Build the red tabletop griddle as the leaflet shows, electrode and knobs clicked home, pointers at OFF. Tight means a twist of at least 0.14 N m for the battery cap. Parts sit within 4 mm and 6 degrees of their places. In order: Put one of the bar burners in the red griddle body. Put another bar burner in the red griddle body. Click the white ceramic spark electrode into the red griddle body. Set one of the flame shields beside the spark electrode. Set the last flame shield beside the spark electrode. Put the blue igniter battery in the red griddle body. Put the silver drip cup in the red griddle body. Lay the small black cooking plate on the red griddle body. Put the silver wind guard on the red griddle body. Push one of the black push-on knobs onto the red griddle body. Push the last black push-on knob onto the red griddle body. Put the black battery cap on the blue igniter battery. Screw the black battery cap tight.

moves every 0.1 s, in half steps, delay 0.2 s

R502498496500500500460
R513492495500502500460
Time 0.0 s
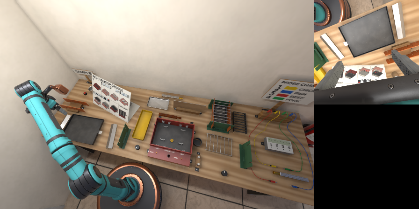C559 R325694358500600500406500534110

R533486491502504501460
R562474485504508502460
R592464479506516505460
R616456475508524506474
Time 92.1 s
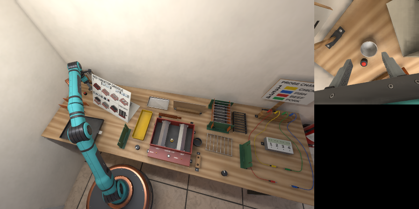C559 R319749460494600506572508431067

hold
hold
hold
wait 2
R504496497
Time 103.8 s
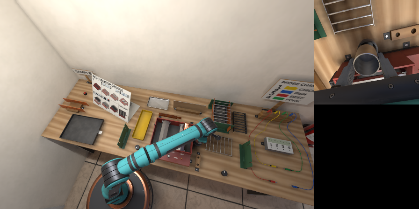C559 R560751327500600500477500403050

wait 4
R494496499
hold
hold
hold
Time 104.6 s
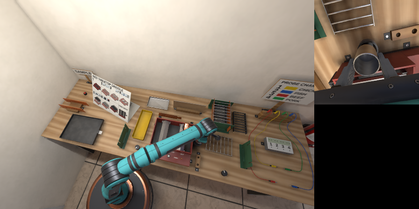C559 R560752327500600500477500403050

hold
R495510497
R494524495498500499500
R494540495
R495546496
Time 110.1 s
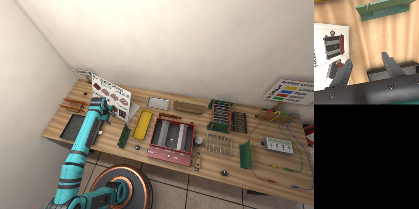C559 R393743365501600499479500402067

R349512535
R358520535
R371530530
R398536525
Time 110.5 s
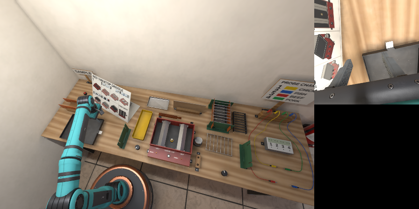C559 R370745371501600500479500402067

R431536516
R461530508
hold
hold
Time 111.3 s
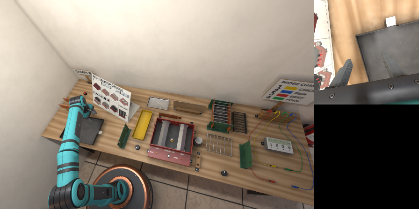C559 R353752375500600500480500402067

R492504503500500500460
R476514513500500500460
R452528526500500500460
R431540539500500500480
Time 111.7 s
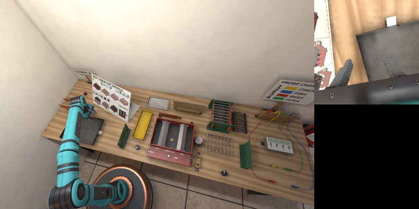C559 R352753375500600500480500402055

R418554543
R413564541
R417570532
R427570523
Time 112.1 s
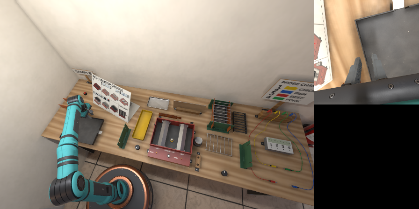C559 R342759381500600500480500402024

R443558513
R457546507
R472528503
hold
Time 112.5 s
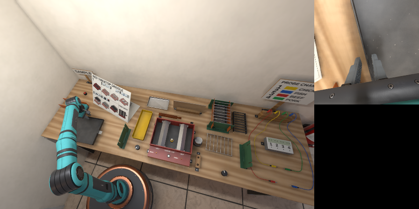C559 R331770385501600500480500402024

hold
hold
hold
R501498498
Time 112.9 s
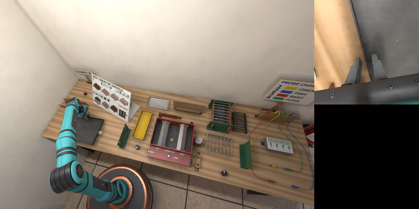C559 R328773385500600500480500402024

hold
R503498499
R504498497
hold
R504498497
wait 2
R501498498500500500476
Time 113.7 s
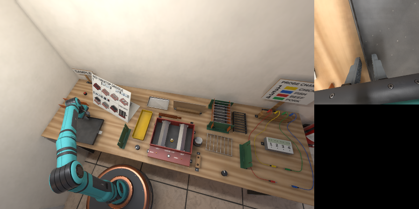C559 R329773385500600500480500402024

hold
hold
hold
hold
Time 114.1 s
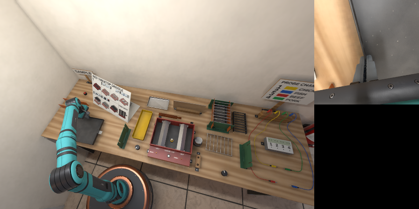C559 R329773385500600500480500402003

hold
R502484496507500499500
R501472494514500498500
R500452491524500496500
R498438486531500495500
R497424479541500493500
R497414472545500493500
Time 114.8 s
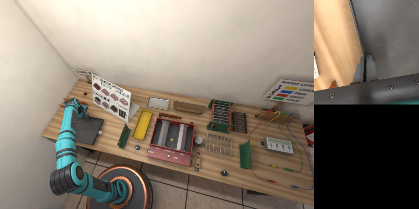C559 R329771385501600505480505402003

R495408464551500491500
R493406459553500491500
R492408452553500491500
R490412447553498490500
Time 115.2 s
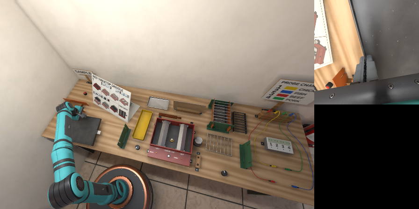C559 R328759382506596526481527406003

R489416442553498491500
R488418437553498491500
R488418431553498491500
R486412427553498491500
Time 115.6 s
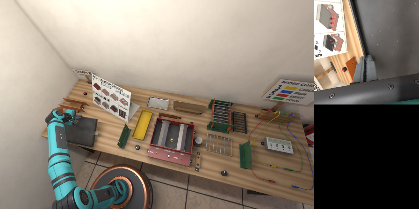C559 R327746375511585551483553417003

R486406430548500492500
R488402437538500494500
R493400453524500496500
R501402470
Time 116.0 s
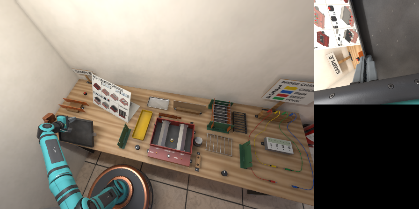C559 R325734365515566573487575435003

R517394483504500500500
R536382488
R565382488
R591388485
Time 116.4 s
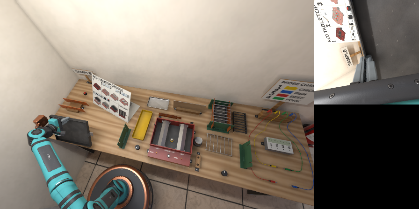C559 R324720359517557580489582444003

R616408483
R633430480
R644454479
R649472479
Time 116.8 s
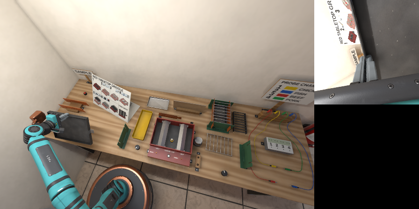C559 R336703358516557581489582444003

R651484480
R649490479
R642494480
R635494481
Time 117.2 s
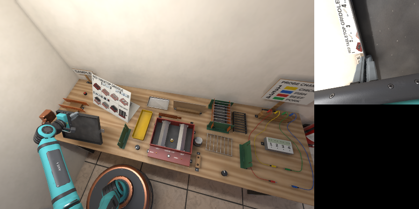C559 R358698356516557581489582445003

R627494482498504499500
R623494482
R618496484
R615494485
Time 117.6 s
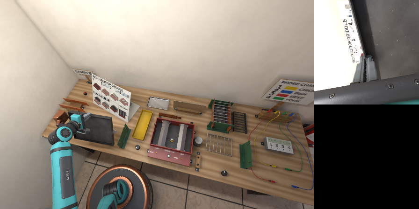C559 R380697354516556581489583445003

R613494484497504501500
R615494485
R615496485
R614496487
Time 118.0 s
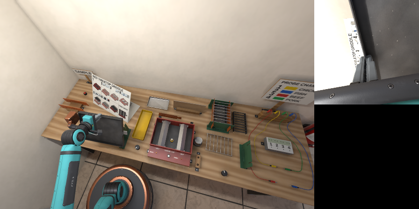C559 R398697352516556581489583445003

R617496486
R619496487
R623496487
R628494485498504499500
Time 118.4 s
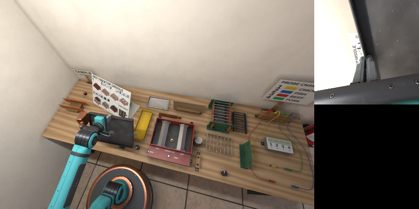C559 R413697350516557581488582445003

R636496484
R643496483
R649496483
R654494482
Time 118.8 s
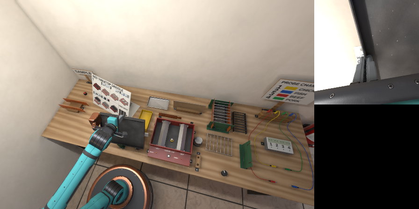C559 R434697348517557581488582445003

R656496482
R657496481
R657496481
R657496481
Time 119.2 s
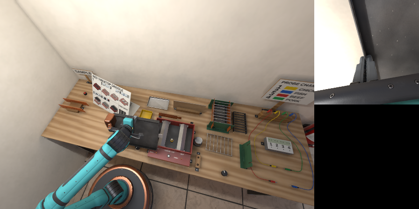C559 R457697346517557581488582445003

R655496480497504501500
R654498482
R654500482
R645504482
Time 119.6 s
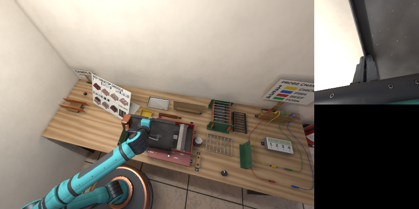C559 R481696343517557581488582445003

R633508485500502500500
R603512486
R571516489
R541512493
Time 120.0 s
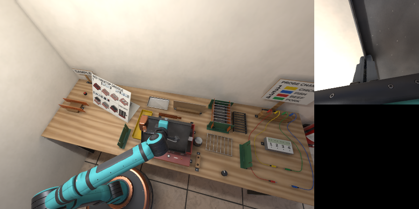C559 R504697341518557580487582445003

hold
hold
hold
R496496498497500501500
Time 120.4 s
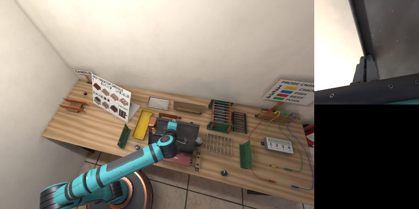C559 R514700340519556581487583445003

hold
hold
R496504503493500501500
R496520509490500502500
R499538517485500504500
